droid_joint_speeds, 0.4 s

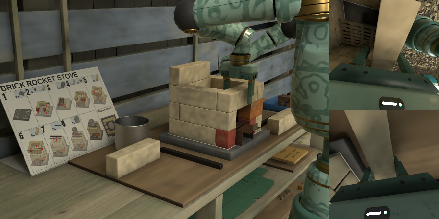R joints 73 25 -110 62 -112 66 23, 510 -210 40, -1 0 -100, 0 -100 0, 49. L joints 86 18 -106 113 -131 90 -19, 336 32 190, 0 0 -100, -100 0 0, 76. Torso joints 425. Base. Camera -297 1232 528, 60 -75 -27, -78 -62 0

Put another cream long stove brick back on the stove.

[0.21, 0.17, -0.03, 0.38, -0.06, 0.14, 0.12, 0.65, 0.23, 0.07, 0.14, 0.15, 0.20, 0.16, -0.06, 0.31, 0.000, 0.000, 0.000, 0.000]
